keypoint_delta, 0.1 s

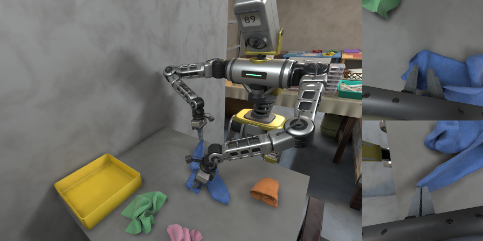R 69 570 872, 5 99 -13, -47 -9 -88, 2. L 13 620 574, -40 90 15, 35 0 94, 19. Base. Camera 637, -4 45 89, 100 8 0

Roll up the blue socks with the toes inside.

R500500500502501504497500496 L499501500502502496505502504 B500500500
